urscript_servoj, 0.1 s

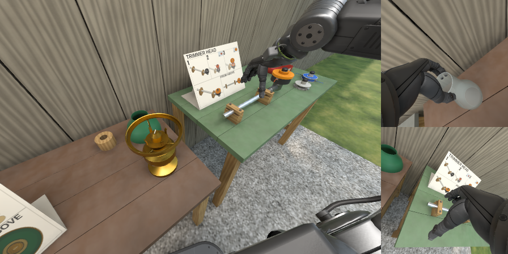R joints -4 119 19 116 100 -58 38, 469 -328 1061, 0 0 -100, 100 0 0, 81, tips 13 -10 103, 18 89 104, 3 90 105, -11 90 102, -24 88 86. L joints 104 74 -108 44 103 -53 -12, 517 694 917, 0 0 -100, -93 -36 -1, 45, tips 13 -10 105, 19 -67 105, 4 -68 105, -8 -34 53, -17 -32 48. Torso joints 612. Base. Camera 131 -22 1285, 68 -20 -70, -28 -96 0
servoj([-0.0733, 2.0802, 0.3360, 2.0213, 1.7538, -1.0183, 0.6635]) # right
rq_move(0) # right
set_thumb([0.013, -0.010, 0.103]) # right
set_index([0.018, 0.089, 0.104]) # right
set_middle([0.003, 0.090, 0.105]) # right
set_ring([-0.011, 0.090, 0.102]) # right
set_little([-0.024, 0.088, 0.086]) # right
servoj([1.8211, 1.2831, -1.8857, 0.7622, 1.7998, -0.9276, -0.2113]) # left
rq_move(114) # left
set_thumb([0.013, -0.010, 0.105]) # left
set_index([0.019, -0.067, 0.105]) # left
set_middle([0.004, -0.068, 0.105]) # left
set_ring([-0.008, -0.034, 0.053]) # left
set_little([-0.017, -0.032, 0.048]) # left
set_torso([0.612])
set_base([0.000, 0.000, 0.0000])

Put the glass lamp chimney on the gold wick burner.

servoj([-0.0711, 2.0781, 0.3346, 2.0221, 1.7530, -1.0191, 0.6630]) # right
servoj([1.9228, 1.3146, -1.8664, 0.8766, 1.7138, -1.0174, -0.1743]) # left
rq_move(161) # left
set_thumb([0.015, -0.040, 0.097]) # left
set_index([0.019, -0.051, 0.102]) # left
set_middle([0.005, -0.050, 0.101]) # left
set_ring([-0.008, -0.034, 0.051]) # left
set_little([-0.017, -0.033, 0.046]) # left
set_base([0.000, 0.000, -0.0002])
